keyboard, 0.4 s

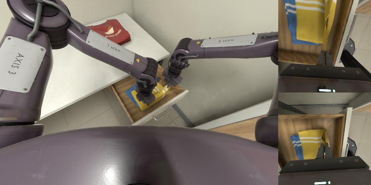R 190 583 362, 0 100 0, 59 0 -81, 4. L 28 574 245, 0 100 -1, 59 0 -81, 4. Base. Head 0 62. Camera 1403, 0 88 47, 100 0 0

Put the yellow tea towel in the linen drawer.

R> a15 f22 w27 k1 e1 z2 L> a18 f25 w31 k1 e1 l1 z3
